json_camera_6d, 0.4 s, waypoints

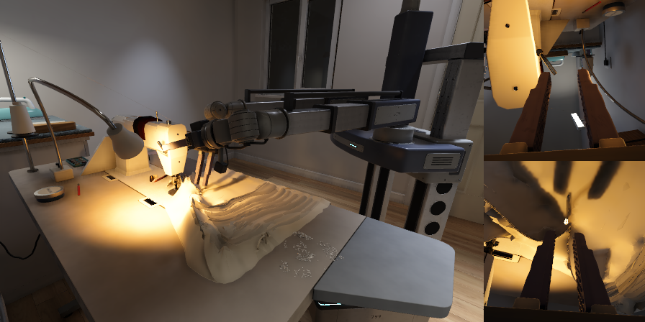R -133 67 784, -18 98 -10, 92 13 -38, 20. L -190 -42 660, -82 14 56, -52 26 -82, 30. Camera 351, 1 -95 -30
{"right": {"position": [-0.133, 0.067, 0.784], "rotation": [0.353, 0.163, 0.921, 0.917, 0.133, -0.375], "gripper": 0.020}, "left": {"position": [-0.190, -0.042, 0.660], "rotation": [0.256, 0.957, 0.137, -0.519, 0.256, -0.815], "gripper": 0.030}}

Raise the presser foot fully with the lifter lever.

{"right": {"position": [-0.133, 0.025, 0.770], "rotation": [0.355, 0.153, 0.922, 0.917, 0.135, -0.375], "gripper": 0.020}, "left": {"position": [-0.190, -0.083, 0.647], "rotation": [0.259, 0.956, 0.134, -0.519, 0.256, -0.815], "gripper": 0.030}}
